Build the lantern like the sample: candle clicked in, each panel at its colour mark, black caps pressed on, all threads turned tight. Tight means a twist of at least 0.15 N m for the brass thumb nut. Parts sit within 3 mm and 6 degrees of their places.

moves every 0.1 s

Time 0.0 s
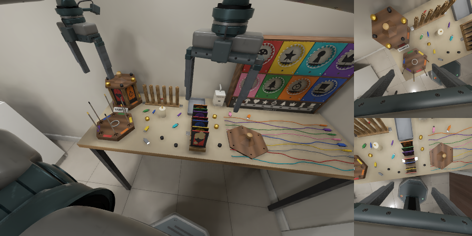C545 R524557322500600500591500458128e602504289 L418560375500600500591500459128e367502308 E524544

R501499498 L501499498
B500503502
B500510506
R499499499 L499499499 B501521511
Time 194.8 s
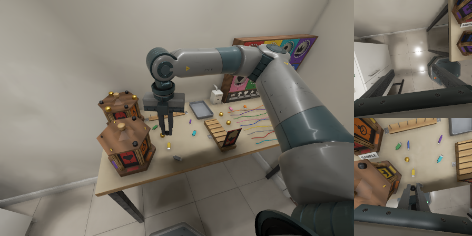C542 R488595332500600500600500491017e570534352 L343561291500600500597500526128e346503206 E484542

R444455490
R441459490
R439464489e436473490
R436470489
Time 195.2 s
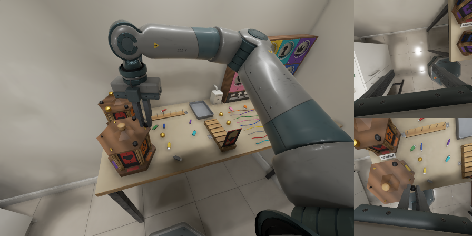C542 R469581330501600500600499491017e550525350 L343561291500600500597500526128e346503206 E484542

R434477489
R432486489
R432495489
R436508490
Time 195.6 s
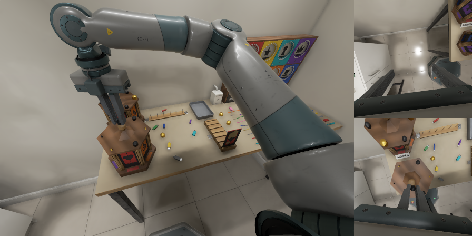C542 R448576327501600499600499491017e529521346 L343561291500600500597500526128e346503206 E484542

R444520491
R458526493
R471525495
R484518497
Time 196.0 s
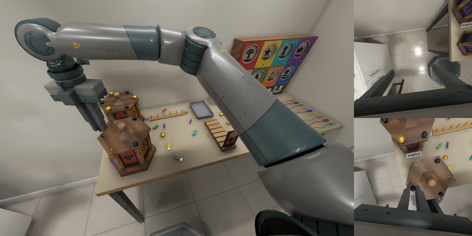C542 R432583325501600500600499491017e515525342 L343561291500600500597500526128e346503206 E484542

hold
hold
hold
hold
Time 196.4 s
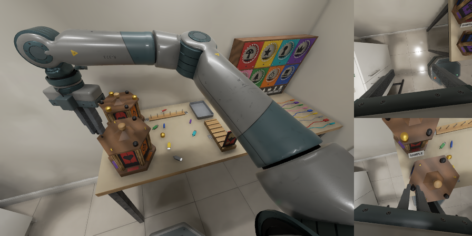C542 R430585325500600500600500491017e513526342 L343561291500600500597500526128e346503206 E484542

R501503499
R501507499
R501511499
R501514499
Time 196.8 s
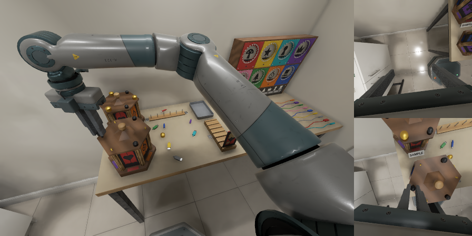C542 R430588325500600500600500491017e513527342 L343561291500600500597500526128e346503206 E484542

R501514499
R501511499
R501507499
hold
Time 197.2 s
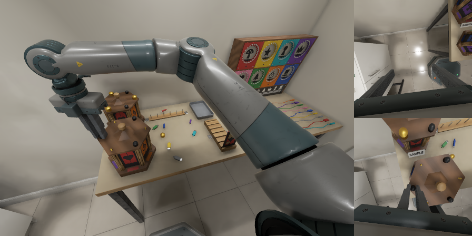C542 R430591325500600500600500491017e513530342 L343561291500600500597500526128e346503206 E484542

hold
R501504499
R501508499
R501510499
R501512499
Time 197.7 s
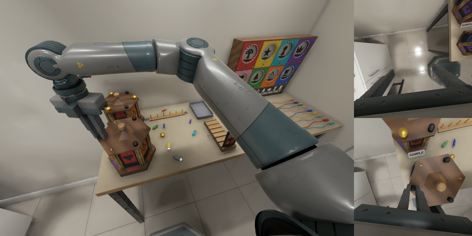C542 R429591325500600500600500491017e512530343 L343561291500600500597500526128e346503206 E484542

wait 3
R501509499
R501505499
R501503499
R501501499
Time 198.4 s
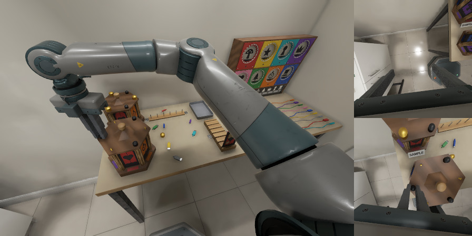C542 R429591325500600500600500491017e512530343 L343561291500600500597500526128e346503206 E484542

R501499499
R501498499
hold
hold
R501498499500500500511
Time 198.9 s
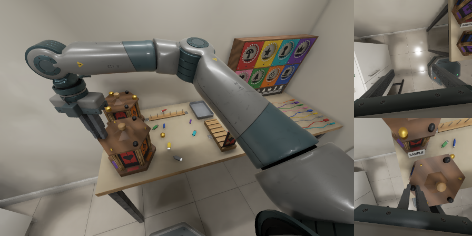C542 R430591325500600500600500491017e513530343 L343561291500600500597500526128e346503206 E484542

hold
hold
R501499499
R501497499
R502484499
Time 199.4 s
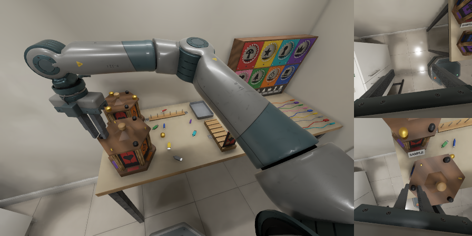C542 R430591325500600500600500491028e513530342 L343561291500600500597500526128e346503206 E484542

R504469500
R513455504
R525451509e521471500
R542464515
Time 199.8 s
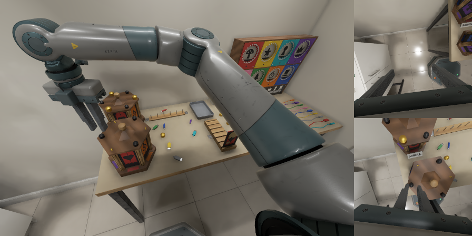C542 R433580326500600500600500491028e516523342 L343561291500600500597500526128e346503206 E484542

R556481520
R565496524
R569505526500500500514
R569510525
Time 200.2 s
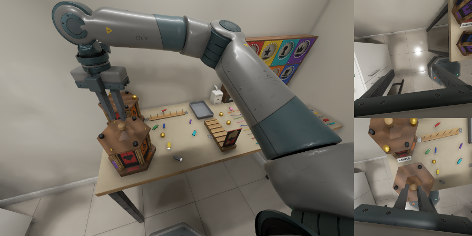C542 R451576333500600500600500491040e534522347 L343561291500600500597500526128e346503206 E484542

R569513525
R568517524
R568519525e567517507
R568521525
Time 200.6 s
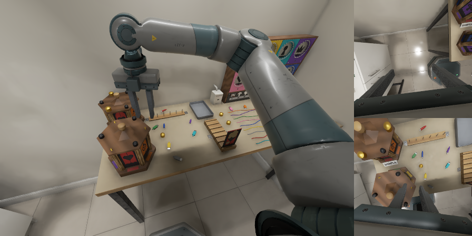C542 R472581341499600501600501491042e556527351 L343561291500600500597500526128e346503206 E484542

R568522525
R568522524
R568522525
R567522524
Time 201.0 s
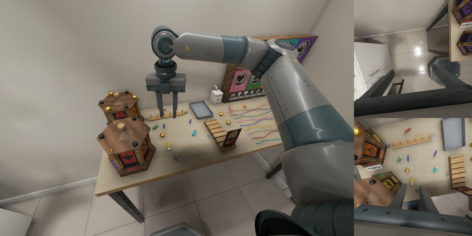C542 R494588349499600500600501491042e578534350 L343561291500600500597500526128e346503206 E484542

R567522525e562521486
R567522525e562518482
R568522525
R568522525
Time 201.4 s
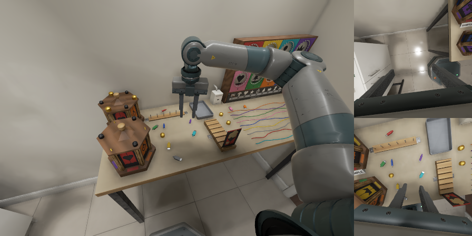C542 R515595356500600500600501491042e598540344 L343561291500600500597500526128e345503206 E484542

R568522524
R567522525
R567522525
R567522525
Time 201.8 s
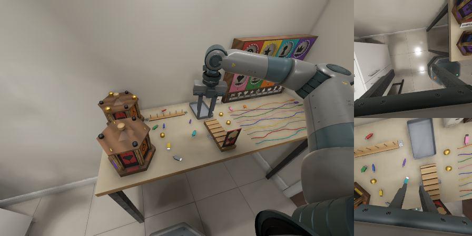C542 R536602364499600500600501491042e615547335 L342561291500600500597500526128e345503206 E484542

R568522524e541511470
R568522525
R567522524
R564521524
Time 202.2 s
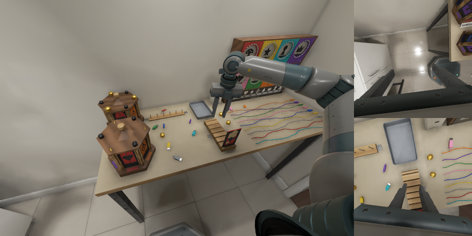C542 R557609372499600500600501491042e628550326 L342561291500600500597500526128e345503206 E484542

R560520522
R551516519
R539512514
R525507508
